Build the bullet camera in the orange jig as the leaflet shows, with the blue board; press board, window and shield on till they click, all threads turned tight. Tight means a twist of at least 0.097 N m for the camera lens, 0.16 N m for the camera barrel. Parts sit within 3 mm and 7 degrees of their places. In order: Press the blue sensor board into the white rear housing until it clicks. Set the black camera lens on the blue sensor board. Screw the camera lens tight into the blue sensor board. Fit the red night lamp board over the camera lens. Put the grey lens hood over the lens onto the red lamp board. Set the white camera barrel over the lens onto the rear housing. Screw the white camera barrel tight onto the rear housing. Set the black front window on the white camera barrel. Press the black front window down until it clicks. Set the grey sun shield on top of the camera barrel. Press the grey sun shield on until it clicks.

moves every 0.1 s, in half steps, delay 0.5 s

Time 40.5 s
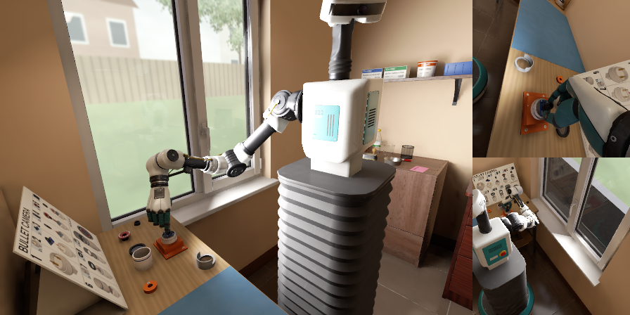C516 R434609422499600500540501408010t515529624i515565625m506543574r490540566l479539560e489573478

hold
Rt500505500i500495500
hold
R503498500i501494500
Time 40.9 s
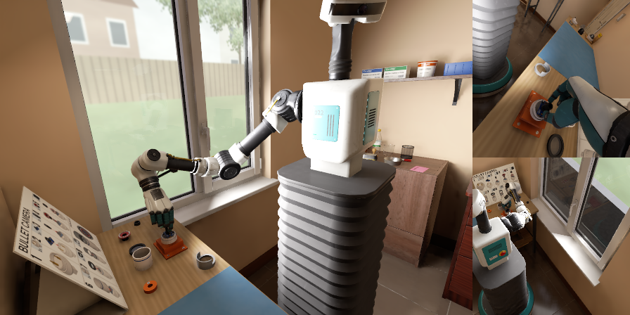C516 R434608421500600500564500424010t515529624i515565625m506543574r490540566l479539560e486571471

R503498500501504501500i501494500
R503496500500508500500t500504499i501495498
R503496500500514500500t501510497i501490496m500500498r500500497l500500498
R501498501499530501500t502515495i502487494m501500497
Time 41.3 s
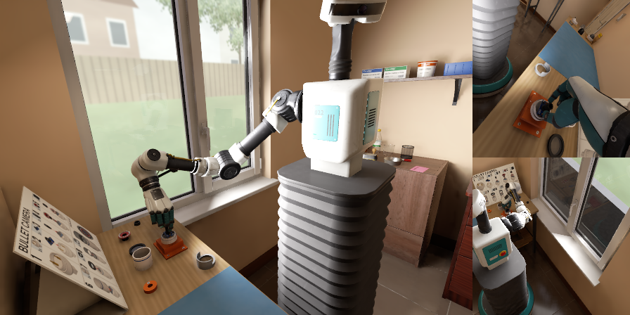C516 R434608421500600500564500423005t515532624i515561626m506543574r490540566l479539560e486571471

R503498500499548501500i502487495r500500497l501500497
R503496503500572500500m500500497r500500497
R503496500500592500500i502486496m500500497r500500497l501501497
R503496500499602501500m500500497r500500497
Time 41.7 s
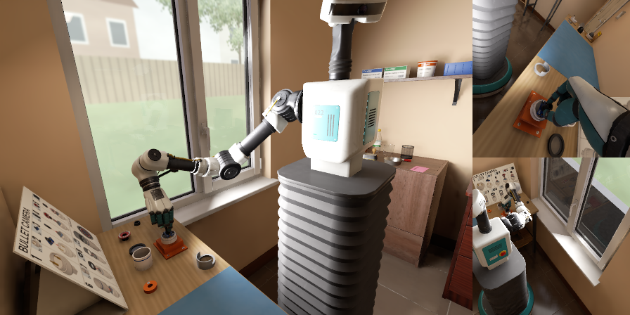C516 R434608421500600500561500421004t515532624i516559626m506543574r490540566l479539560e487571473

R503498500499604501500
R503498500499604501500i502486495m500500497r500501497l500500498
R501498499499602501500
R501498499501604501500
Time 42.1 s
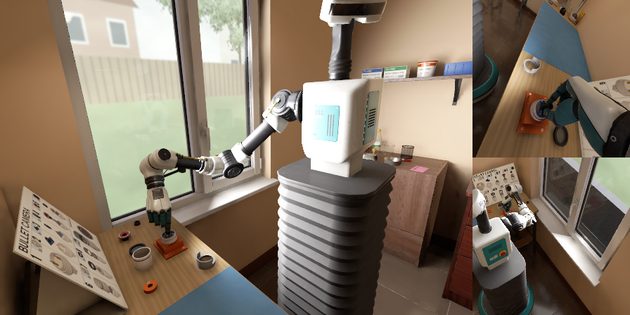C516 R434608422500600501515501401002t515534624i516559625m506543569r490540562l479539556e493574487

R501498499501604501500m500500497r499501498l500501499
R501498499501604501500
R501498501503604500500
R501498501503604500500m500501499r500501499l500501499
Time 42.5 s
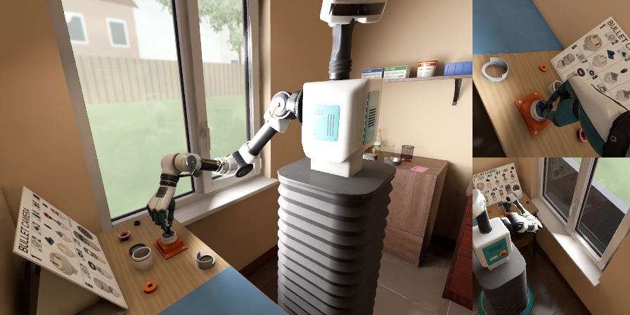C516 R434608422500600500452500412002t515534624i516559626m507544567r490540559l479540553e505582492

R503498500503604500500
R503498500501606499500
R503498500501602499500
R504498499503588500500
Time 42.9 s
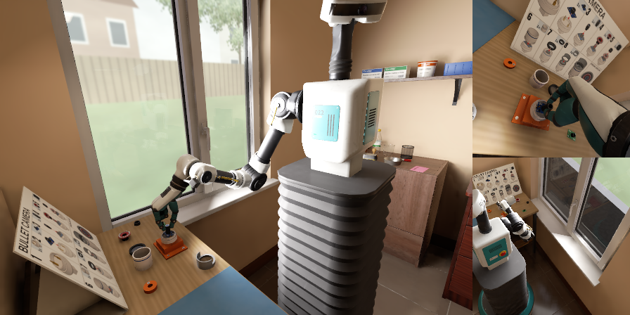C516 R434608422500600499403500477003t515533624i516559626m507544563r490541557l478541552e517592472

R504498499503568500500
R504498499501538499500
R503496500501514499500
hold
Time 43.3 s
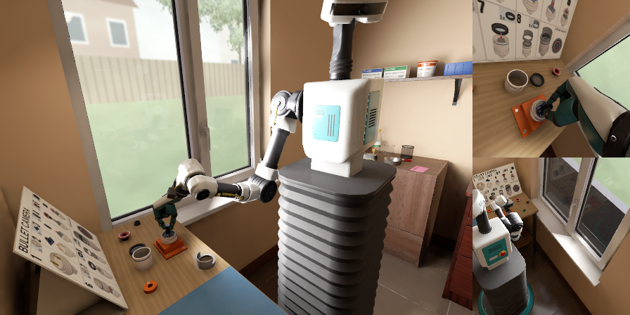C516 R433608422500600498409500541003t515533624i516558625m507545563r490542556l478542551e518590451

hold
R503496500500498500500t503511497i501490497r500501500
R503496500500494500500t501504499i500497499
R503496500500484500500t500499500i500501500r500499500
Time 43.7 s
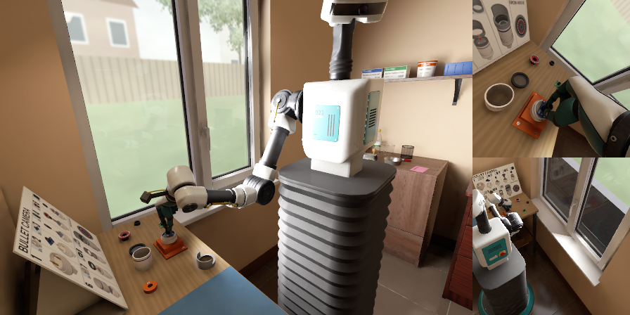C516 R434609422500600500432500574003t515533624i516558625m507545563r490542556l478542551e515587444

R503496500500472500500t500497500i500503500r500499500
R503498500500442500500t500496500i500504500
R503496500500410500500
R503496500500394500500t500499500i500503500m500500502r500499502l500499501
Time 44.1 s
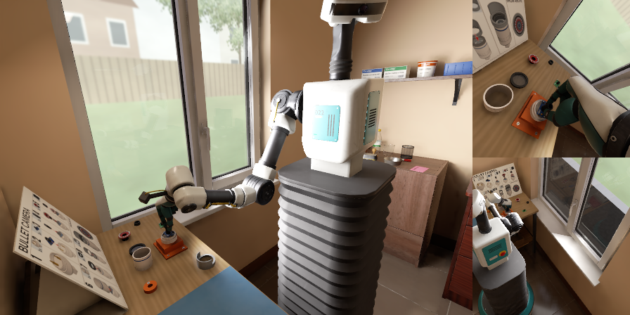C516 R434608422500600500431500573004t515533624i516559626m507545563r490543556l478542551e515587444

R500496500499392501500m500497504r500498503l501497503
R501496499499392501500i499501500m500499507r500499506l501498505
R503496497499390501500m500500504
R503496497500392500500m500500503r500500503l500500502
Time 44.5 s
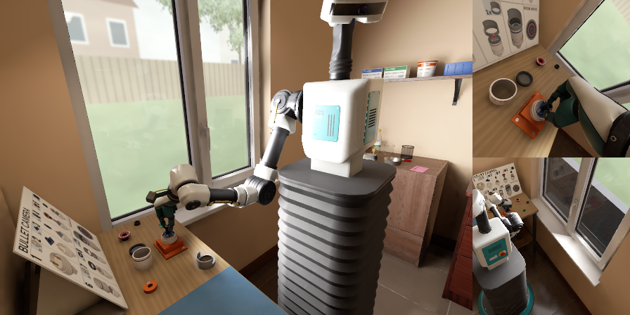C516 R434609422500600500413500549009t515529624i516562626m507545563r490542556l478542551e519591452

R503496497500394500500m499500502r500500502l500500502
R503494497499394499500r500500502
R504496499499392499500t500499500m500500502r500500502l500500502
R501496499499394499500m500500502r500500502l500500502
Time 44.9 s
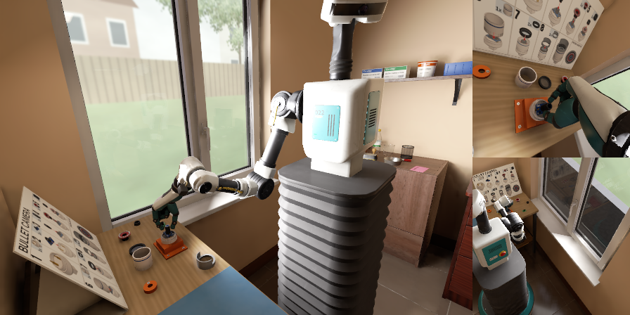C516 R433609422500600501407500464010t515529624i515565626m507543569r490540562l479539556e515591475

R501496499499396499500m500500502
R501494499499396499500m500500502
R501494499499394499500m500501502
R503494497500406497500
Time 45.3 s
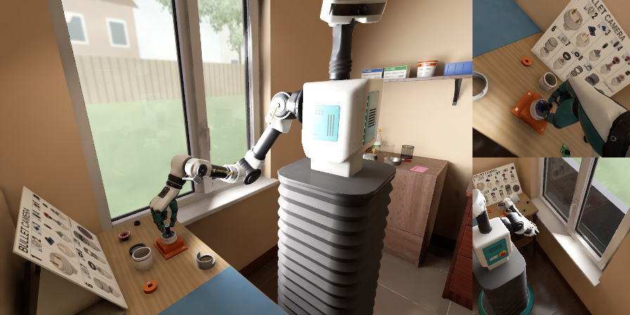C516 R434609422499600502458501409010t515529624i515565626m506543571r490540564l478539558e502580493

R503494497500422497500
R504496499500452497500
R503496500501480499500
R504496502
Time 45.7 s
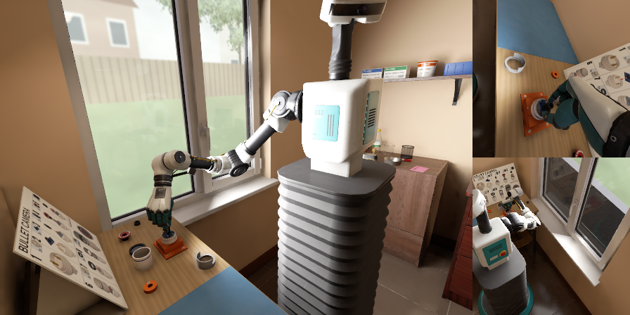C516 R434609422499600501522501403011t515528624i515565626m506542573r490540566l478539559e491574483

R503494500500500500500
R503496500
hold
Rt500505500i501494500
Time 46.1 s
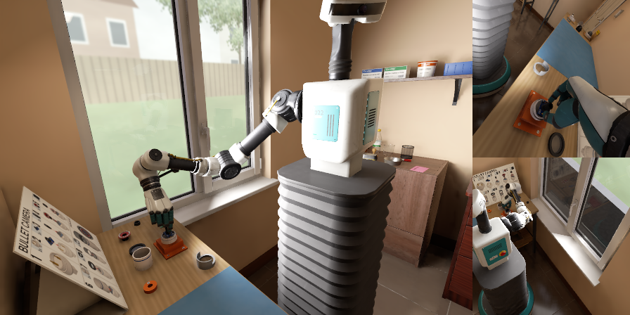C516 R434609421500600500564500424011t515528624i515565626m506543574r490540566l478539559e486571471

hold
Ri501493500
R503496500500502500500t500504500i500498499
R503496500500506500500t500502500i500496499
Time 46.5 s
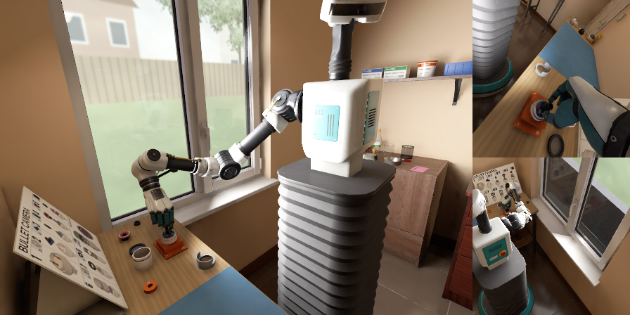C516 R434609422500600500565500424011t515528624i515565626m506543574r490540566l478539559e486571471

R503496500500510500500t501507498i501491497m500500499r500500499l501500499
R503496500500518500500t501512496i502486495m500500497r500500497l501500497
R503498500500534500500t502514495i503485494
R503498500500556503500t502514495i503485495m500500497r500500497l501500497
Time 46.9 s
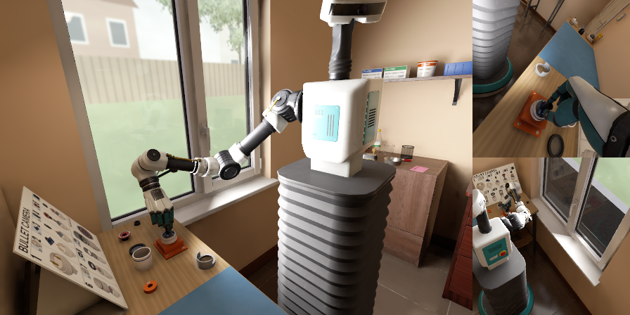C516 R434608421500600500564500423005t515532624i516560626m506543574r490540566l478539559e486571471

R501496501500580503500m500500497r500500497l501501498
R501496501500596500500m500500497l501501498
R501496501500602500500m500500497r500500497l500500498
R503498500499602501500
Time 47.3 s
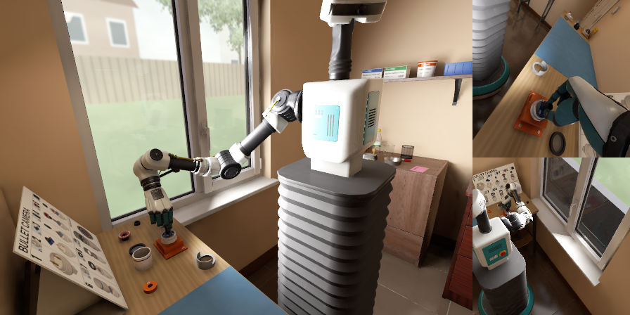C516 R434609421500600500552500415003t514533624i516558625m506544572r490540563l479539557e488572476

R503498500499604501500m500500497r500501497l500500498
R503498500499602501500
R501498499500604503500t503514496m500500497
R501498499501606501500r499501499l500501499
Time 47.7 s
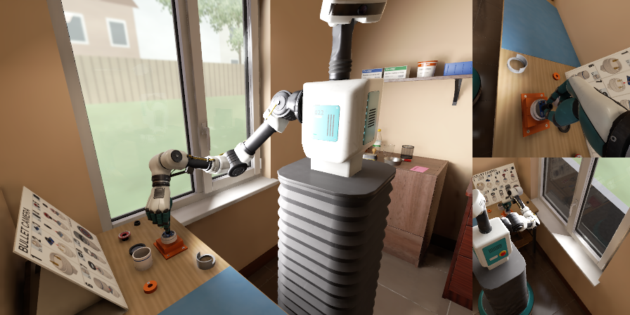C516 R434609422500600501482501402003t514534624i517558626m506544568r491540560l479540554e496576491

R501498499503606500500
R503498500503604500500t504515496i501486495m500501499r499501499l500501499
R503498500503604500500
R503498500503604500500
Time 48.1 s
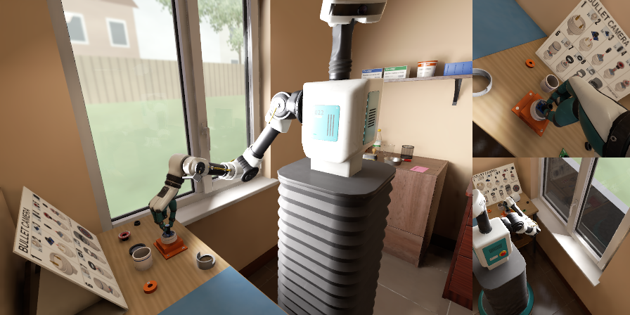C516 R434609422500600499427499432003t514533624i517558626m507544565r491541557l479540552e509586487

R503498500503606500500t503514495r500502499l500501500
R503498500503600500500
R503498500503584500500
R503496500503560500500
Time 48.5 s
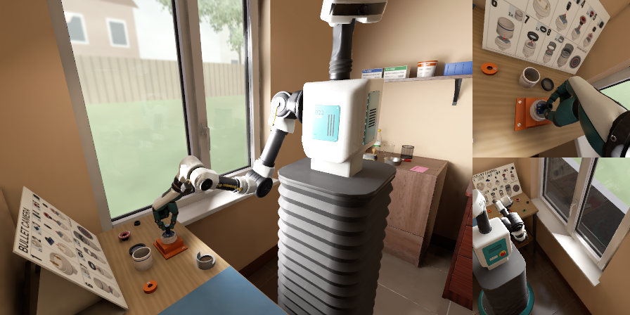C516 R433609422500600499400500509003t515533624i516558626m507545563r490542556l478541551e519592464

R503496500500530500500
hold
hold
R503496500501498499500t502512496i502488496
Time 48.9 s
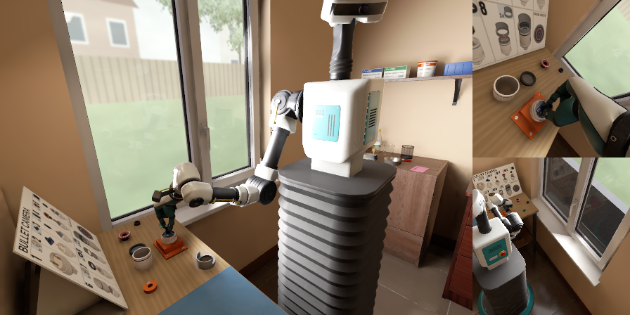C516 R434609422500600500427500568003t516533624i516558626m507545563r490543556l478542551e517589446

R501496499500494500500t501505499i501495499
R501496499500486500500t500499500i500501500
R503496500501472501500t500497500i499502500
R503498500500440500500t500496500i499504500
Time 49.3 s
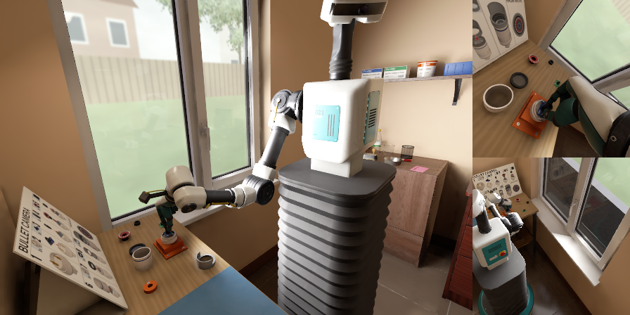C516 R434609422500600499432500574003t516533624i516558626m507545563r490543556l478542551e515587444

R503496500500410500500t500496500
R503496500500394500500i500503500
R503496500500392500500t500501500i500503499m500500502r500498504l501498503
R504496499499390501500t500501500m500499507r500499503l500499503
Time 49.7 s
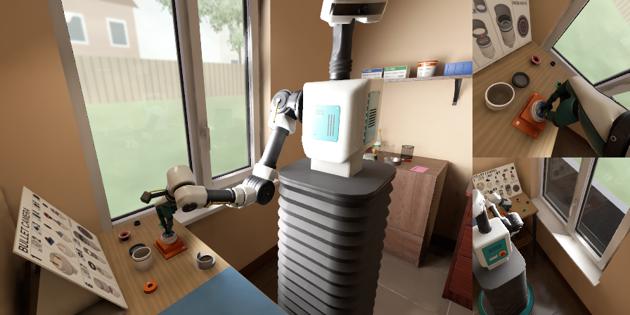C516 R433609422500600500422500562007t516530624i516560626m507545563r490543556l478542551e516588445

R503496497499390501500m500499505r500498506l501498505
R503496497499392501500m500498505l500499503
R503496497499396499500m500499504r500500504
R503496497499394499500r500500502l500500502
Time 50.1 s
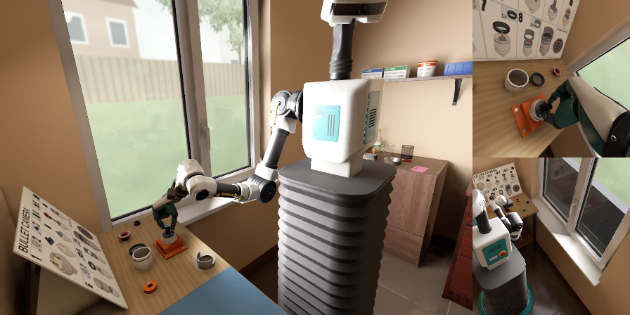C516 R433609422500600501400500493011t516528624i516564625m507545564r490542558l478541553e519592462

R503496497499392499500m500500502r500500502
R501496499499394499500m500501502r500500502
R501494499499396499500r500500502l501500502
R501494499499396499500
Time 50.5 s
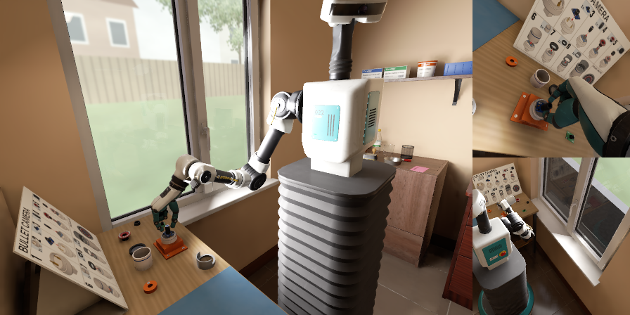C516 R434609422499600501427500432011t516528624i515565625m507542571r490541563l478539556e509586486

R501496499499394499500r500499501
R503496497499404499500
R503494497500422497500
R504494499501452499500
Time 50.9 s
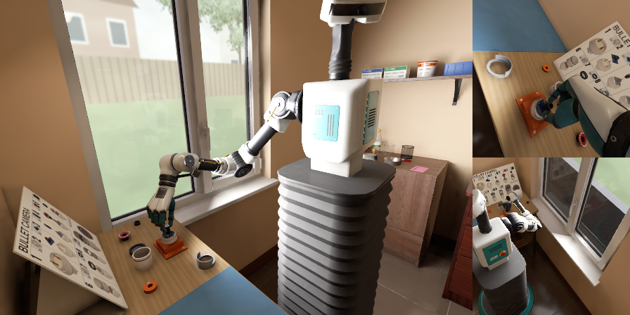C516 R434609422499600501495501400011t516528624i515565625m507543573r490541565l478539559e496576491

R506494500501480499500
hold
hold
hold
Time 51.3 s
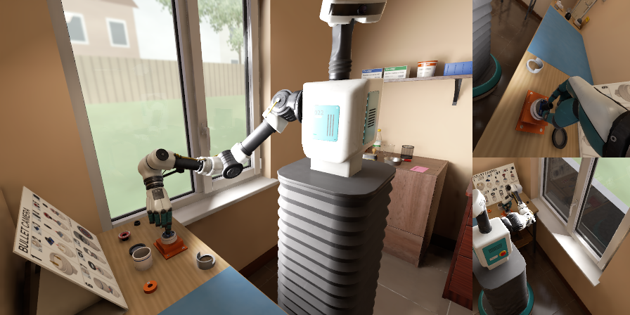C516 R433609421500600500561500421011t516528624i515565625m507543574r490540566l479539560e487572474

R501498499t500505500i500497500
R501498499500502500500
Ri500496500
R503496500501504501500t499504500i500496500
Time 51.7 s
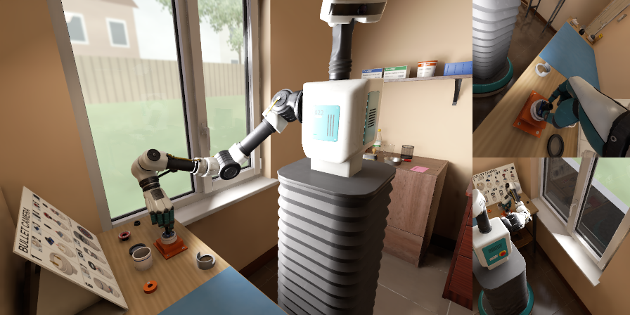C516 R434608422500600500565500424011t516528624i515565625m507543574r490540566l479539560e486571471

R503496500501508501500t499504500i500496500
R503496500499514501500t500502499i500499499
R503496500499530501500t501507498i501494498m499500499r500500498l500500499
R503498500500548500500t502512496i502488496m500500497r500500497l500500497
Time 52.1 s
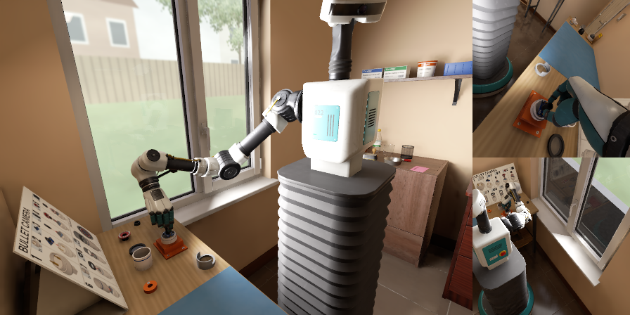C516 R434609421500600500564500423005t516532624i516562625m507543574r490540566l479539560e486571471

R503496500500572500500t501513496i502487496r500500497
R503496500499592501500t502514496i502487496m500500497r500500497l501500497
R503496500499602501500t502514495m500500497r500500497
R503496500499604501500m500500497r500500497l501501498
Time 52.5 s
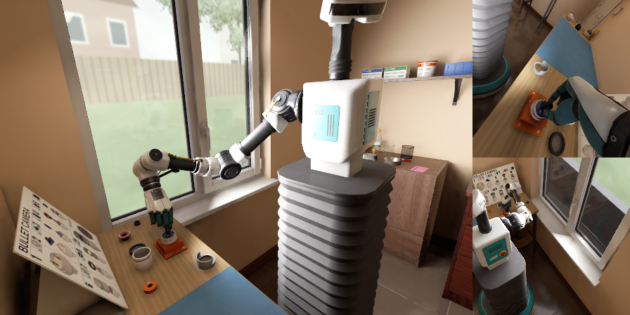C516 R434609421500600500555500416004t515534624i515561625m506543574r490540566l479539559e487572475

R501498499499602501500m500500497r500500497l500500498
R501498499499602501500
R501496499500604500500t503513496m500500497r500501497l500500498
R501496499500606500500
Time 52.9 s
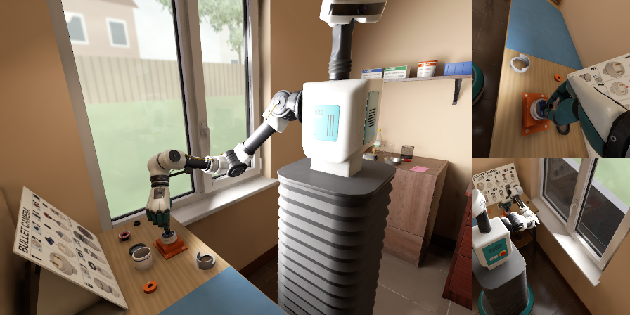C516 R434609422500600501487501401002t514535624i516560625m507544569r490540561l479540555e495575491

R501498499500604500500m500500497l500501498
R503498500501604501500
R503498500503604500500m500501498r500501499l500501499
R503498500503604500500
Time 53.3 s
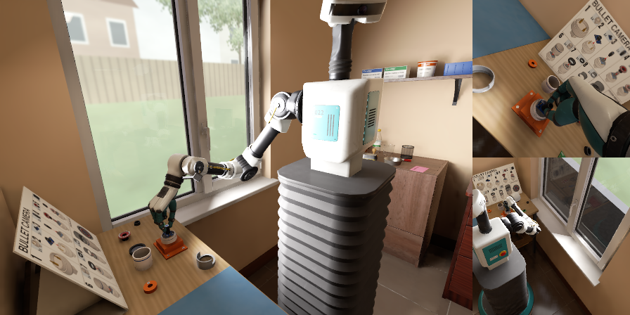C516 R434609422500600500424500435002t514535624i516560625m507544566r490540558l479540553e508585488

R501498499501604499500
R503498497501602499500t504514496r499501499l500501499
R503498497503588497500
R504498499503568497500
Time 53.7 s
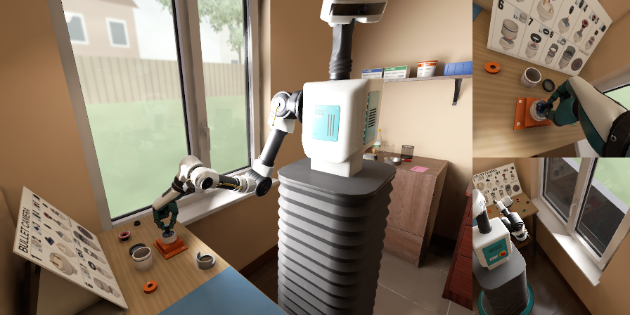C516 R433609422499600499400500504003t514535624i516560625m507544563r490541557l478541551e519592466

R503498500501540499500
hold
hold
hold
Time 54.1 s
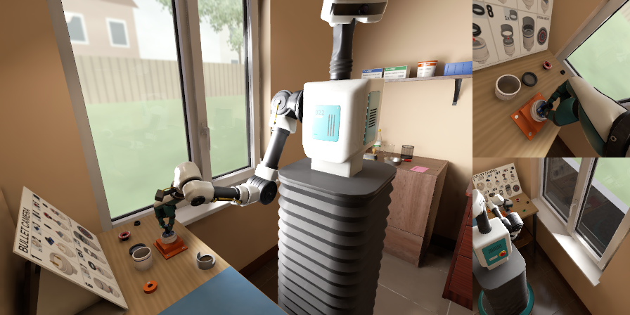C516 R433609422499600499420500561003t515534624i516560625m507545563r490542556l478542551e517589447

R503498500501498499500t502507498i501494498
R503496500501494499500t499500500i500499500
R503496500501486501500t500498500i500502500
R503496500501472501500t500496500i500504500
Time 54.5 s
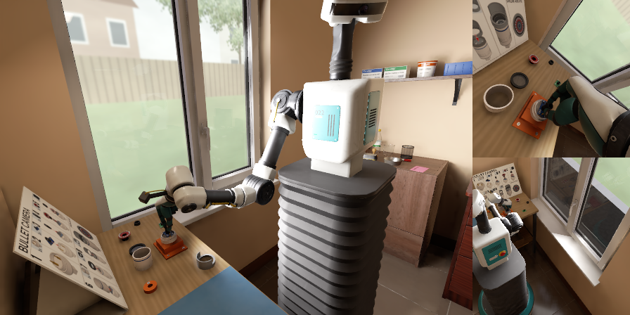C516 R434609422500600499432500574003t515534624i516559625m507545563r490542556l478542551e515587444

R503498500500440500500
R503496500500410500500
R503496500500396500500
R501496499499392501500t500499500i499500500m500499505r500498503l500499501
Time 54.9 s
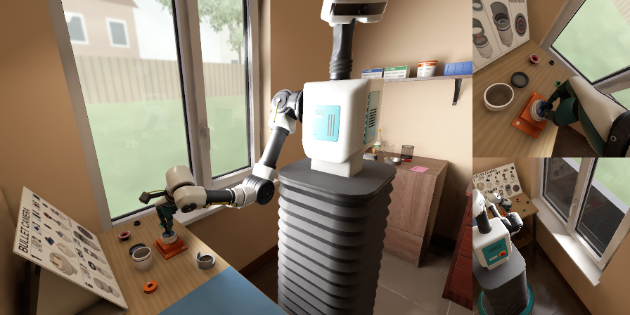C516 R433609422500600500427500568006t515532625i516561625m507545563r490542556l478542551e516587444

R501496499499390501500i499501500m500498507r500498506l501498505
R503496497500390500500m500499504r500499505l500498504
R503496497500392500500m499500506r500500503l501499505
R503496497499396499500r500500502l501499504
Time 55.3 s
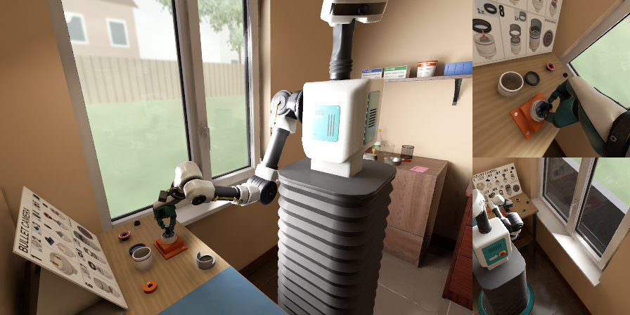C516 R433609422500600501401500512010t515529624i516564625m507545563r490542556l478542551e519592457

R504496499499394499500m500501505r500500502l501499504
R504496499499392499500m500500502r500500502l500500502
R501494499499394499500m500500501r500500502l500500501
R500494497499394499500m500500501r500500502
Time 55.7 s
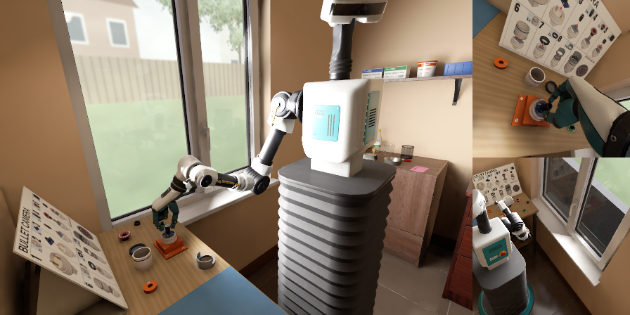C516 R433609422499600501421500439010t515529624i515565625m506543571r490540562l478540556e513589481

R501496499499394499500r500500502
R503496497499394499500
R503494497500404497500
R503494497500422497500
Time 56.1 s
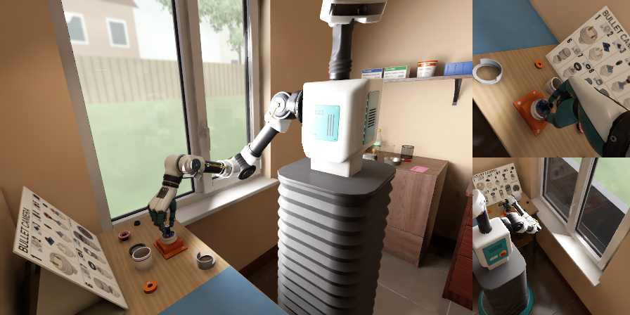C516 R434609422499600501476501403011t515529624i515565625m506543574r490540564l478539559e499578493

R504494499500452497500
hold
R504496502500496500500
hold
